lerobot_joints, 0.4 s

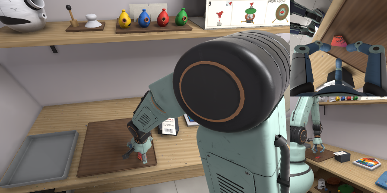R joints -30 20 130 -10 23 31, 297 183 71, 0 0 -100, 99 14 0, 44, tips 0 -30 133, 26 15 133, -26 15 133. Torso joints 266. Base. Head -8 45. Camera 54 199 717, 70 -10 -71, -14 -99 0
{"j1.pos": -29.7, "j2.pos": 19.9, "j3.pos": 129.9, "j4.pos": -10.3, "j5.pos": 23.5, "j6.pos": 31.1, "grip.pos": 31, "thumb_x.pos": 0.0, "thumb_y.pos": -30.2, "thumb_z.pos": 133.0, "index_x.pos": 25.8, "index_y.pos": 15.1, "index_z.pos": 132.9, "middle_x.pos": -26.3, "middle_y.pos": 15.2, "middle_z.pos": 132.8, "t1.pos": 265.8, "forward.pos": 0.0, "left.pos": 0.0, "turn_left.pos": 0.0, "pan.pos": -8.0, "tilt.pos": 45.0}

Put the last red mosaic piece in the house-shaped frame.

{"j1.pos": -30.0, "j2.pos": 22.8, "j3.pos": 129.9, "j4.pos": -11.8, "j5.pos": 20.7, "j6.pos": 32.6, "grip.pos": 31, "thumb_x.pos": 0.0, "thumb_y.pos": -30.3, "thumb_z.pos": 133.0, "index_x.pos": 25.7, "index_y.pos": 15.0, "index_z.pos": 132.9, "middle_x.pos": -26.3, "middle_y.pos": 15.0, "middle_z.pos": 132.8, "t1.pos": 265.8, "forward.pos": -0.1, "left.pos": 0.0, "turn_left.pos": 0.0, "pan.pos": -8.0, "tilt.pos": 45.0}
